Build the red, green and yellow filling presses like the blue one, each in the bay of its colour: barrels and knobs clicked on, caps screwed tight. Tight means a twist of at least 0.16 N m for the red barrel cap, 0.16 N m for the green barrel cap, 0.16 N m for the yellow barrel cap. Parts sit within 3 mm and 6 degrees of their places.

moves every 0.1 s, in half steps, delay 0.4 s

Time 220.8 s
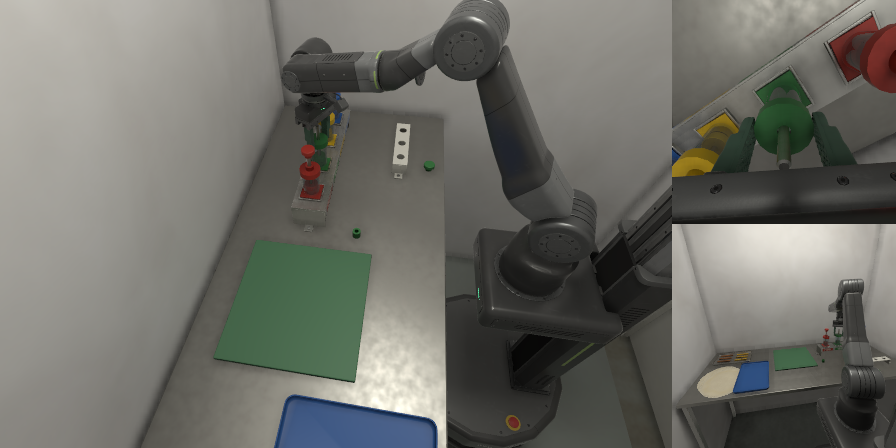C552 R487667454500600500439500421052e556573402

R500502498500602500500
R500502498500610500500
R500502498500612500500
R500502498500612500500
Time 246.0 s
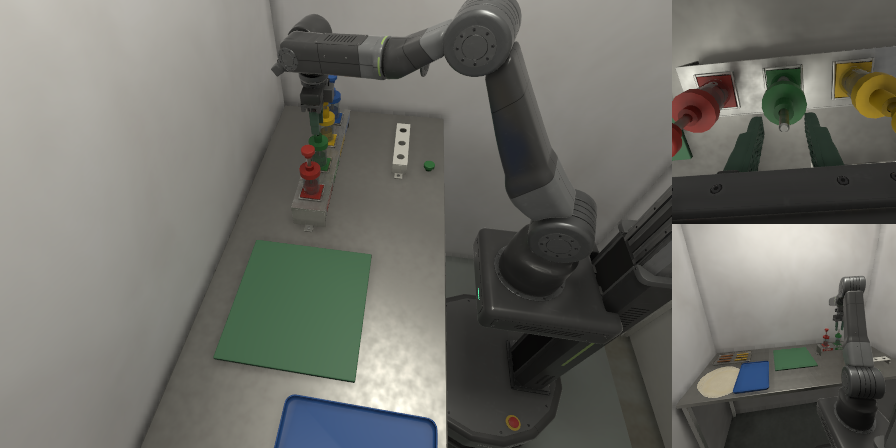C552 R489652454500600500517500599038e561569400

R615560515
R615562515
R615562515
R615564515500498500500
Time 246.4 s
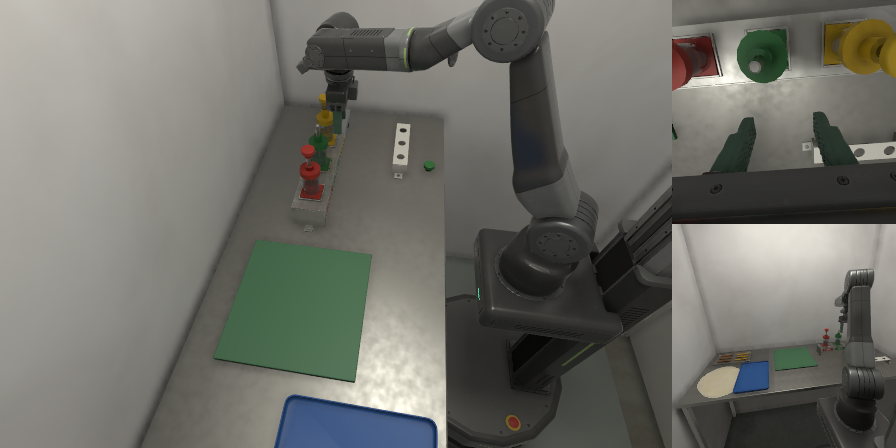C552 R508658457500600500516500599054e571563399

R615562515
R615562515
R615562515
R609560514
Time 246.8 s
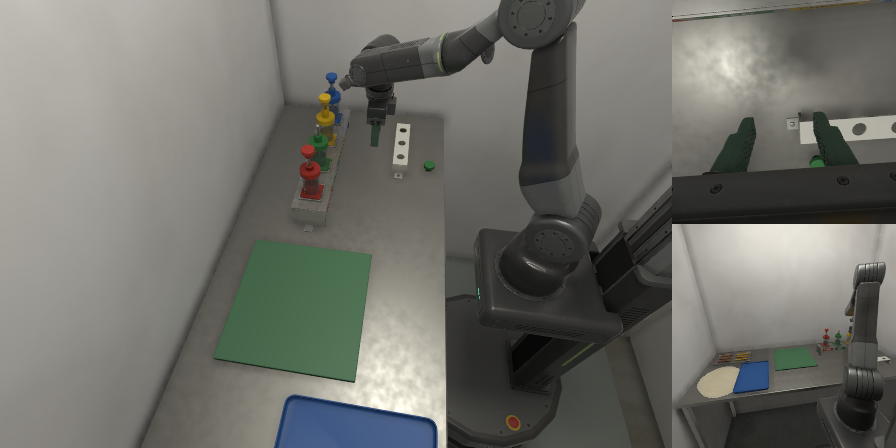C552 R533672460500600500515500599054e580560402

R599554512
R580544509
R556530506
R532516504
